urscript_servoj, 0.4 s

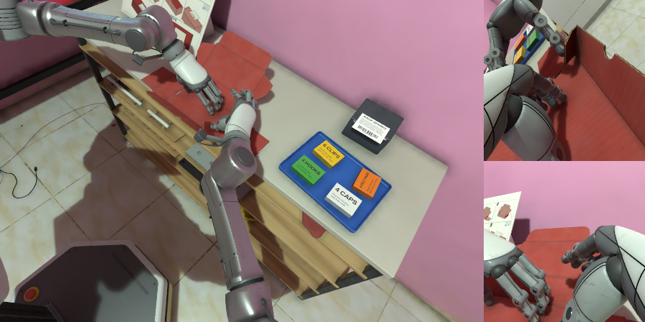R joints 32 39 -53 105 -7 -24 101, 663 -29 828, 28 75 -60, 90 2 44, 96, tips 9 -5 134, 25 106 137, 6 108 135, -12 109 131. L joints 57 45 -59 99 82 -52 -38, 671 82 777, 23 -4 -97, -1 100 -4, 98, tips 9 6 134, 25 -108 136, 7 -109 135, -11 -109 131. Torso joints 616. Base. Camera 280 -366 1372, 45 30 -84, 66 -75 9
servoj([0.5514, 0.6885, -0.9209, 1.8349, -0.1184, -0.4144, 1.7553]) # right
rq_move(18) # right
set_thumb([0.009, -0.005, 0.134]) # right
set_index([0.025, 0.106, 0.137]) # right
set_middle([0.006, 0.108, 0.135]) # right
set_ring([-0.012, 0.109, 0.131]) # right
servoj([0.9873, 0.7845, -1.0214, 1.7231, 1.4315, -0.9098, -0.6574]) # left
rq_move(14) # left
set_thumb([0.009, 0.006, 0.134]) # left
set_index([0.025, -0.108, 0.136]) # left
set_middle([0.007, -0.109, 0.135]) # left
set_ring([-0.011, -0.109, 0.131]) # left
set_torso([0.616])
set_base([0.000, 0.000, 0.0000])

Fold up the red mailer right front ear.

servoj([0.5173, 0.6385, -0.9179, 1.8351, -0.1607, -0.4350, 1.7419]) # right
rq_move(20) # right
set_thumb([0.010, -0.005, 0.134]) # right
set_index([0.025, 0.110, 0.135]) # right
set_middle([0.007, 0.109, 0.135]) # right
set_ring([-0.011, 0.110, 0.131]) # right
servoj([0.9731, 0.7759, -1.0210, 1.7066, 1.4447, -0.8962, -0.6796]) # left
rq_move(50) # left
set_thumb([0.011, -0.006, 0.136]) # left
set_index([0.025, -0.109, 0.136]) # left
set_middle([0.007, -0.108, 0.136]) # left
set_base([0.000, 0.000, 0.0004])
